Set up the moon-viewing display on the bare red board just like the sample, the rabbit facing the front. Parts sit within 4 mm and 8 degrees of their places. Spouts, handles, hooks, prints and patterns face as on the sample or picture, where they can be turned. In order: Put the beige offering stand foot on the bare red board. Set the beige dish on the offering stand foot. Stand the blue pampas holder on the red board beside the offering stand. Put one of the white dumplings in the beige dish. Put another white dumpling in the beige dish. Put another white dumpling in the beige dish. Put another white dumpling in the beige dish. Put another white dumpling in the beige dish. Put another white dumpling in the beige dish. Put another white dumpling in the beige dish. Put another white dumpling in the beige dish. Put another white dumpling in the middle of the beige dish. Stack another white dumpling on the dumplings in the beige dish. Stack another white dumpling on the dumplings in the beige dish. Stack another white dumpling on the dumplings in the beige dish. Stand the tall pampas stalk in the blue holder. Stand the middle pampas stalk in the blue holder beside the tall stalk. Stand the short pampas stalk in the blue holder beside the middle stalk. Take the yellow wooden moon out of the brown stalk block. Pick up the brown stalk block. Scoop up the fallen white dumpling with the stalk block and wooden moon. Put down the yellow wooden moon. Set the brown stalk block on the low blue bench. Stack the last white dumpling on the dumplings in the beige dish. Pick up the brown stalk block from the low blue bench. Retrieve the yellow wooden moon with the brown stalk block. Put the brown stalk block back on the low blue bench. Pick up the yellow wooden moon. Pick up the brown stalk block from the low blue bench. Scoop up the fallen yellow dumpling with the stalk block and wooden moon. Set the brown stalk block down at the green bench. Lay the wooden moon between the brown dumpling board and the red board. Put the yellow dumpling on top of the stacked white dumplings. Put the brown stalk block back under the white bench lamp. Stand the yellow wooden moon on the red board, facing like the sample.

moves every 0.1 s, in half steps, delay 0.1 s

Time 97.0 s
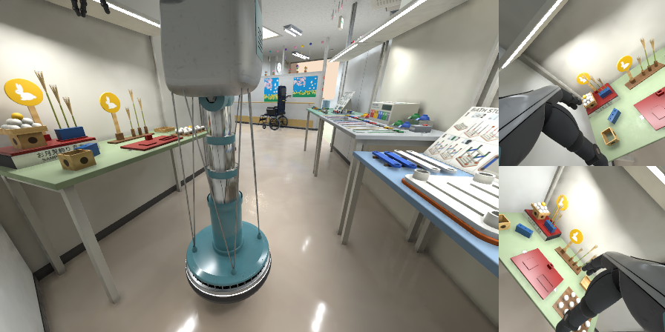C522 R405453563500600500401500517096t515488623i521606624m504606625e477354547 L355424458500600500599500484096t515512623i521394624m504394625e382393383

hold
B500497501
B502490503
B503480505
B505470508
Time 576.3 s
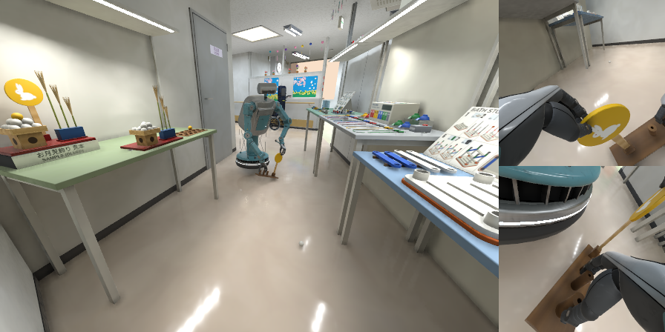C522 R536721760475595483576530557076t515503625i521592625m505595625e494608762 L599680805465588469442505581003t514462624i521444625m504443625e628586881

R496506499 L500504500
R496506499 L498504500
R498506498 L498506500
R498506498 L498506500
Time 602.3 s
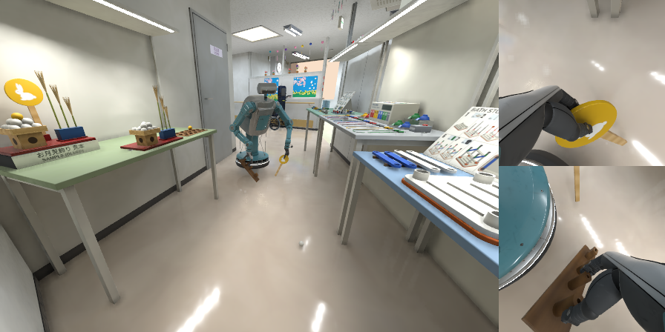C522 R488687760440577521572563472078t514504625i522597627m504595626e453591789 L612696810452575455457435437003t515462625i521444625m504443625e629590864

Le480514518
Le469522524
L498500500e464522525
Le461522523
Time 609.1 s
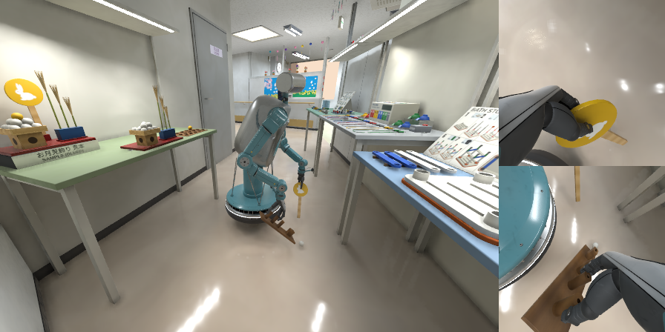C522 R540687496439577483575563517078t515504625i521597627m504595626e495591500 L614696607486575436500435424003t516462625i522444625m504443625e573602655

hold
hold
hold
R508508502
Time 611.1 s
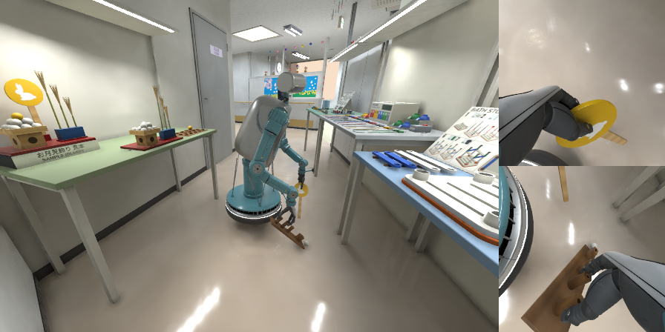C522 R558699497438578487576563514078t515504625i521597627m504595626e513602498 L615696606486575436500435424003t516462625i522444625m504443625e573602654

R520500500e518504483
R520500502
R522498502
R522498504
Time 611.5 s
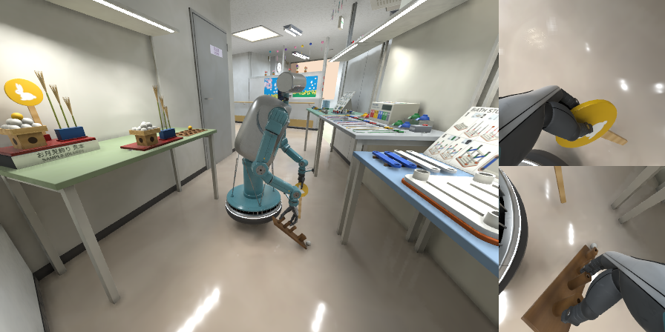C522 R562699497438577487576563514078t515504625i521597627m504595626e517603495 L615696606486575436500435424003t516462625i522444625m504443625e573602653

R522498502
R522498502
R520498502
R522498502
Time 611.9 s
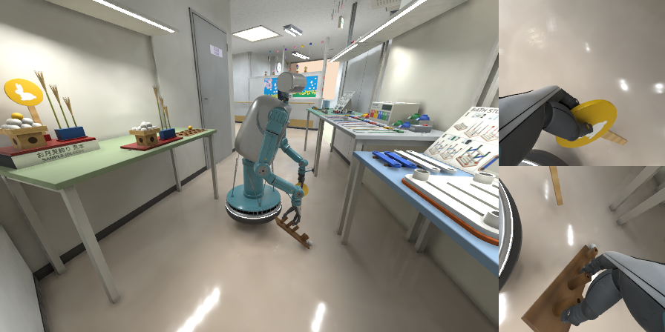C522 R567699498438577487576563514078t515504625i521597627m504595626e521604496 L615696606486575436500435424003t516462625i522444625m504443625e573602653

R520498502
R520500502
R522500502
R522498504
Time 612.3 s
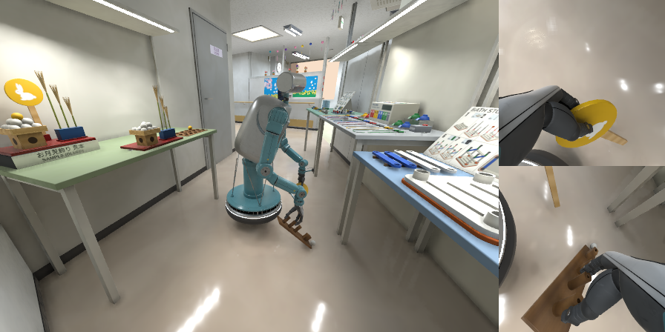C522 R571699498438577487576563514078t515504625i521597627m504595626e524605496 L615696606486575436500435424003t516462625i522444625m504443625e573602653

R522498502e518504489
R520498502e520502484
R520498500e519502486
R522498502 Lt502479491i498513495
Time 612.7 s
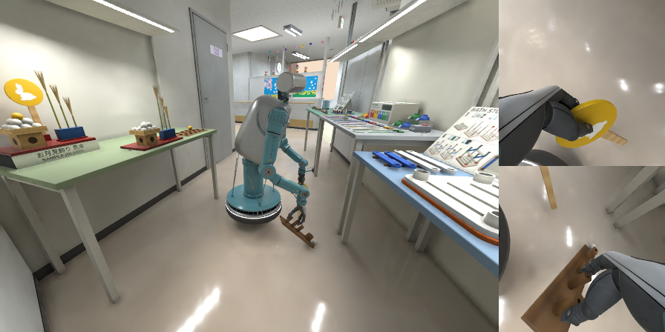C522 R575699499438577487576563514078t515504625i521597627m504595626e528606495 L615696606486575436500435424003t516462625i522444625m504443625e573602653

R522500502
R522498502
R520498502
R522498502
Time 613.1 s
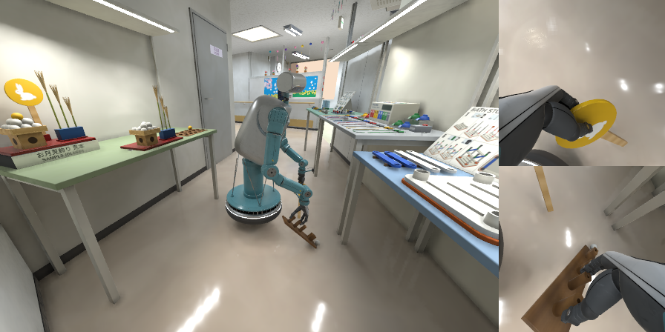C522 R580699499438577487576563514078t515504625i521597627m504595626e532606494 L615696606486575436500435424003t516462624i521443625m504443625e573602653

R522498502
R522498502
R520500502e520500492
R522498502e521500486
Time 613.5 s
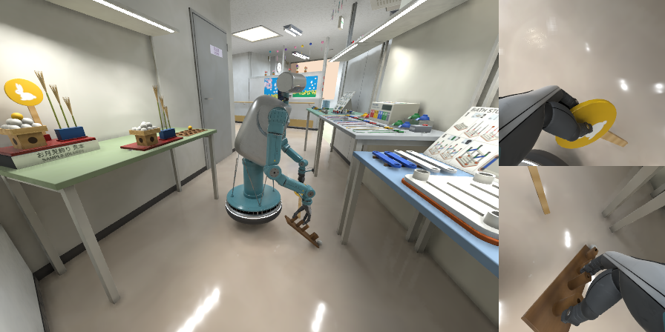C522 R584699500438577487576563514078t515504625i521597627m504595626e536607495 L615696606486575436500435424003t516462624i521443625m504443625e573602653

R522498502e521500488
R520498502
R520498502
R520498502
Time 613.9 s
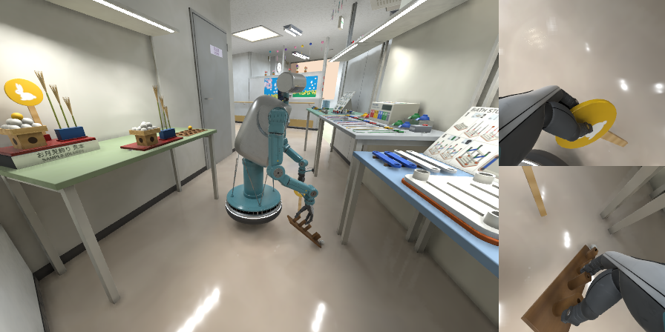C522 R589699500438577487576563514078t515504625i521597627m504595626e541607493 L615696606486575436500435424003t516462624i521443625m504443625e573602654

R520500504
R516498503
R512498500
R508498500
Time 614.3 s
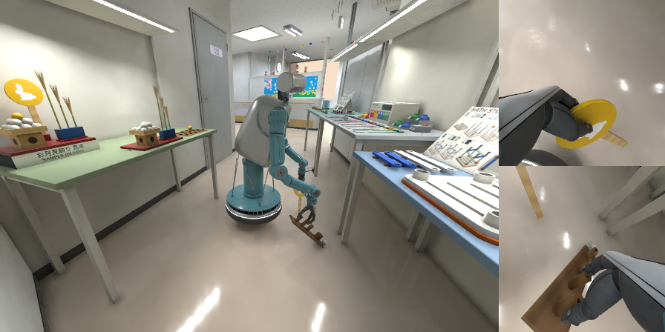C522 R592699501438578487576563514078t515504625i521597627m504595626e545607494 L615696606486575436500435424003t516462624i521443625m504443625e573602654

R506500501e508498491
hold
R502498498
hold
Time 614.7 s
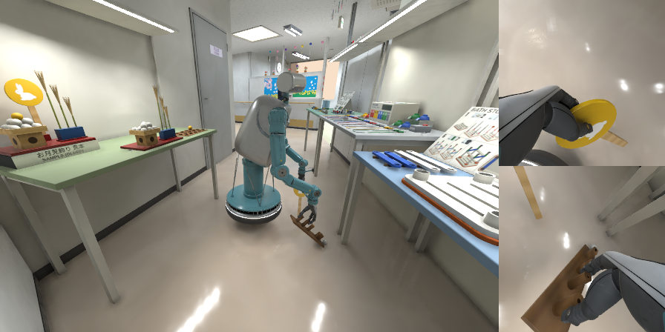C522 R594699501438577487576563514078t515504625i521597627m504595626e546606493 L615696606486575436500435424003t516462624i521443625m504443625e573602654

hold
R502500492500498498500
R501500484500496498500
R502498478500494500500
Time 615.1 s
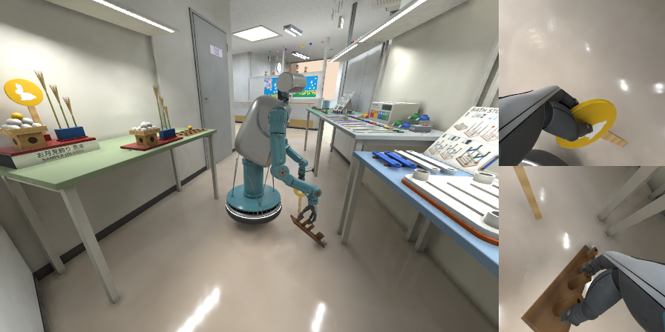C522 R594699500438578487576563514078t515504625i521597627m504595626e546606493 L615696606486575436500435424003t516462624i521443625m504443625e573602653

R504498478500492500500
R505498476500492500500
R504498478500492500500
R504498478500492498500
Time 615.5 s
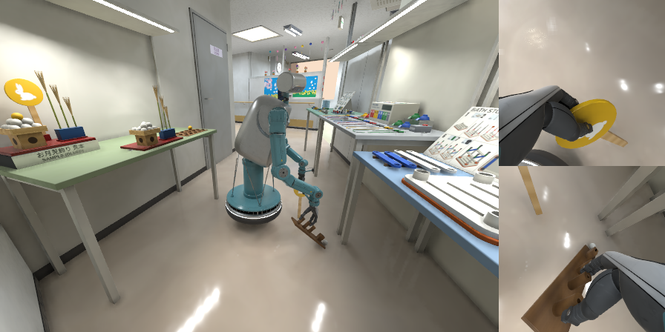C522 R595699496439578484575563518078t515504625i521597627m504595626e547606490 L615696606486575436500435424003t516462624i521443625m504443625e573602653

R506500481500494498500
R513500488
R519498498500498500500
R522498504
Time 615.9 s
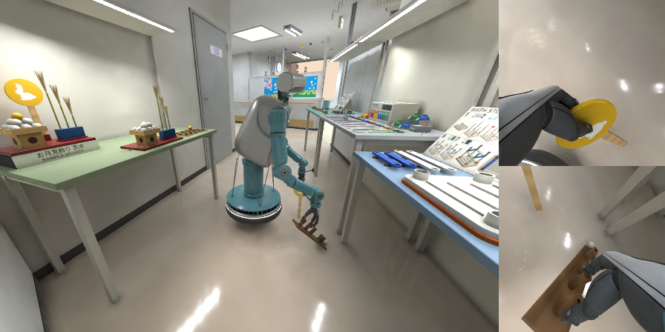C522 R596699492440578481575563522078t515504625i521597627m504595626e549605488 L615696606486575436500435424003t516462624i521443625m504443625e573602653

R522498504
R522498504
R524498505
R522500504 Lt501480492
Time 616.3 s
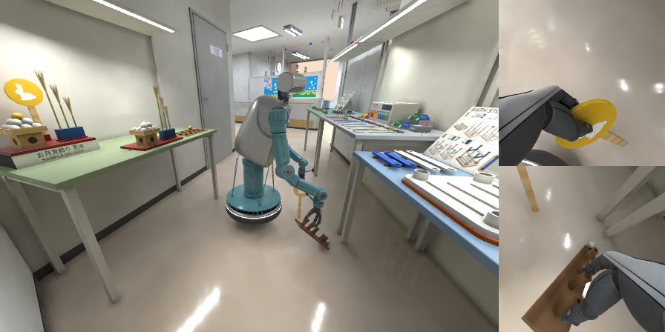C522 R600699492440577481574563522078t515504625i521597627m504595626e554605490 L615696606486575436500435424003t516462624i521443625m504443625e573602653

R522498502
R522498502
R522498504
R522498504
